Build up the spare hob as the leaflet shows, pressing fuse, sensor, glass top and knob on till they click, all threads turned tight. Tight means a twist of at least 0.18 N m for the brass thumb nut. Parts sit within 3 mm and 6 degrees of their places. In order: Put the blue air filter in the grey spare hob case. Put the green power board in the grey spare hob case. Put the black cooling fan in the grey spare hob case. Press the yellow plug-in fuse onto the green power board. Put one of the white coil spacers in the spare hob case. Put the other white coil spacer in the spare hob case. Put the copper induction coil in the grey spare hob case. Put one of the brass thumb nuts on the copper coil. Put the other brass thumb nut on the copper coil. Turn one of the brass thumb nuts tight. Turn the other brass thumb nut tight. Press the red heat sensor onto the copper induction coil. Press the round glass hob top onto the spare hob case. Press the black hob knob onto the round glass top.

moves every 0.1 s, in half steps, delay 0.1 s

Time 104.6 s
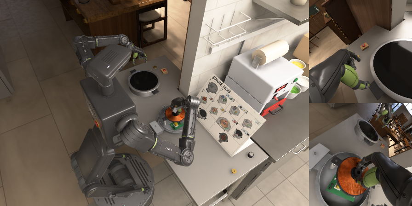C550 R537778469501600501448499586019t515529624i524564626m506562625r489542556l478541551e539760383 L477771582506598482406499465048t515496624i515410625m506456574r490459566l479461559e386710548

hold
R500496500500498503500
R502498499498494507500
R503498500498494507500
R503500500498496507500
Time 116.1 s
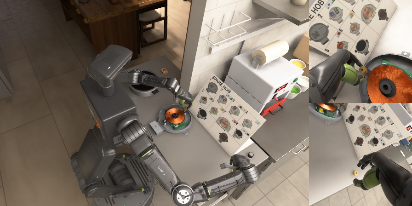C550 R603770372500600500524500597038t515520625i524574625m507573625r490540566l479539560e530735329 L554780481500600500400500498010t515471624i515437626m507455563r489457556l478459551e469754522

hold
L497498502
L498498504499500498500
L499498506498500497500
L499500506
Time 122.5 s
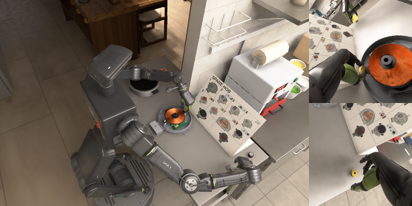C550 R615790379500600500523500597064t515494625i517601625m505544586r490540566l479539560e539743346 L555784482502600498434502575009t515470624i516436626m507455563r489457556l478459551e470748527

Rm501499494
Rm500500497
hold
Rt500510502i500495502
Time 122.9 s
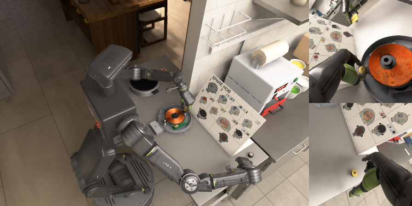C550 R615790379500600500523500597072t515488623i515606624m506543575r490540566l479539560e539743346 L555784482502600498434502575009t515470624i516436626m507455563r489457556l478459551e470748527

R495502504500502500500t500517502i500489502
R495506506t500516501i500489501
R496512505500502500500t500511500i500488500
R497512502t500510500i500490500
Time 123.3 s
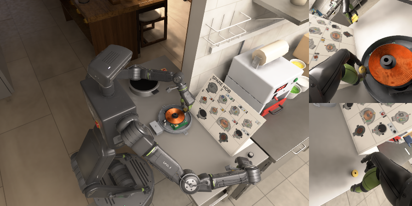C550 R615791380500600500524500597049t515504625i515594626m506543575r490540566l479539560e539744346 L555784482502600498434502575009t515470624i516436626m507455563r489457556l478459551e470748527

R496512501t500514500i500488500
R496510501t500512500i500489500
R497510500i500489500
R497508500t500502500i500495500
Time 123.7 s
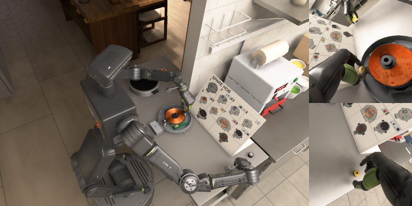C550 R615795380500600500524500597028t515518625i515579626m506543575r490540566l479539560e539745346 L555784482502600498434502575009t515470624i516436626m507455563r489457556l478459551e470748527

R497504502t500501500i500496500
R497502502t500503499i500495499m500500499
Rt500500499i500499500
Rt500499500i499499500
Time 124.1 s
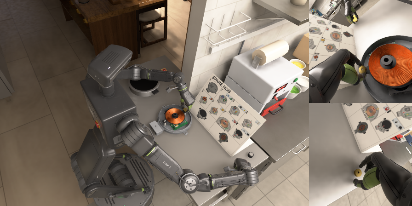C550 R615796380500600500524500597022t515521624i516573625m506543574r490540566l479539560e539745347 L555784482502600498434502575009t515470624i516436626m507455563r489457556l478459551e470748527

Rt500499500m500500501
hold
hold
Lt501489497i501515495
Rm500501500
R496496501
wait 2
R497496502
hold
Rt500504500i500494500
hold
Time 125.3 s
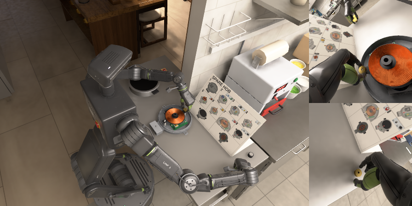C550 R615796380500600500524500597023t515520624i515573626m506544574r490540566l479539560e539745347 L555784482502600498435502576010t515470624i515436626m507455563r489457556l478459551e470748527

Ri500494500
Rt500503501i500494500
Rt500503501i500494500
Rt500504500i501494500
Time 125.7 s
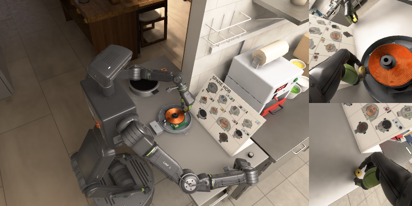C550 R615796380500600500524500597015t515525625i515566626m506544574r490540566l479539560e539745347 L555784482502600498435502576010t515470624i515436626m507455563r489457556l478459551e470748527

Rt500506500i501493500
Rt500504499i500496499
Rt500508498i500493497m500500498r500501499l500500499
Rt500510497i501490496m500500497r500500497l501500497
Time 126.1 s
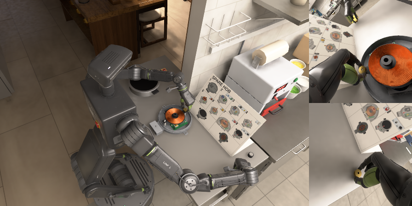C550 R615796380500600500524500597012t515527625i515563626m506544574r490540566l479539560e539745347 L555784482502600498435502576010t515470624i515436626m507455563r489457556l478459551e470748527

Rt501510497m500500497
Rt501510498m500500497r500500497l501501497
Rm500500497r500500497l501500497
Rm500500497
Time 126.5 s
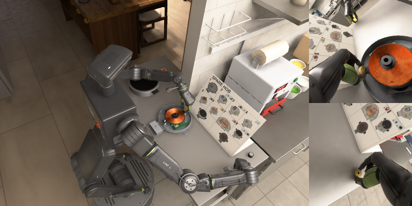C550 R615796380500600500524500597011t515527624i515562625m506544571r490540562l479539556e539745347 L555784482502600498435502576010t515470624i515436626m507455563r489457556l478459551e470748527

Rm500500497r500500497l500500498
R491488504
R483474510499498498500m500500497r500501497l500501498
R466464525499494498500
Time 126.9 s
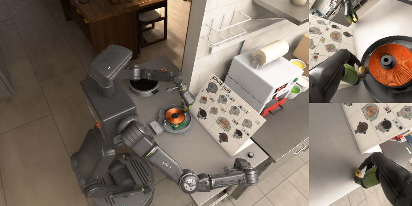C550 R614795380500600500524500597011t515527625i515562625m506544567r490540559l479539554e537745345 L555784482501600498435502576010t515470624i515437626m507455563r489457556l478459551e470748527

R445464543500488500500m500500497l500501498
R427470559500482500500
R417472567500478500500m500501497r500501499l500501499
R411476571501476502500
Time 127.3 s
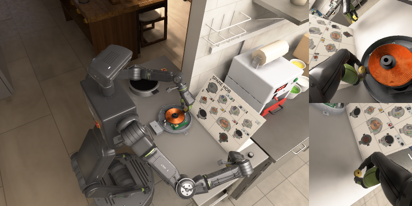C550 R602788390501600499514500599011t516527625i515562625m506544564r490541557l478541551e532747339 L555784482502600498435502576010t515470624i515436626m507455563r489457556l478459551e470748527

R409478573501472502500
R409480573500470500500r499502499e495504496
R409480573500468500500
R411482571501468502500
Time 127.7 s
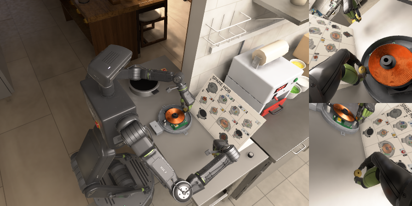C550 R583784406501600499493501600012t516527625i515562625m506545562r490542556l478541551e530748338 L555785482502600498435502576010t515470624i515436626m507455563r489457556l478459551e470748527

R411482574501466502500
R411484574501466502500
R411484571500466500500
R409486573500466500500
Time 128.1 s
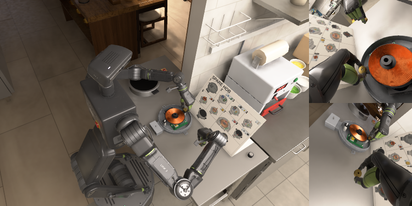C550 R565781421500600500469500595012t516527625i515562625m506545562r490543556l478541551e532752344 L555784482502600498435502576010t515470624i515436626m507455563r489457556l478459551e470748527

R409488573500468500500
R409488573501468502500
R411488574501470502500
R412490573500472500500
